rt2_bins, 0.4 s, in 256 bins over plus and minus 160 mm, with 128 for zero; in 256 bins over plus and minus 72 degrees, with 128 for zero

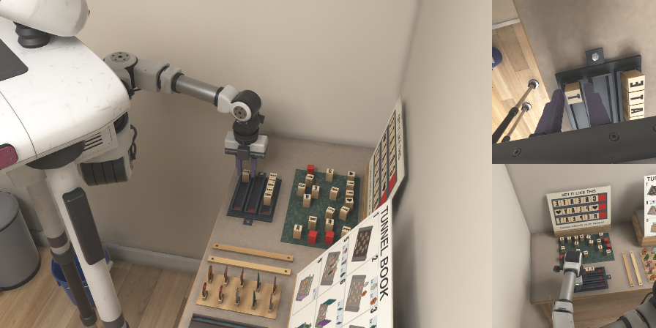R 628 -11 39, 0 0 -100, 62 -78 1, 29. Base. Camera -41 -838 966, 48 59 -65, 78 -63 0

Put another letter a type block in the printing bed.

0 126 111 148 129 129 141 188 128 128 128
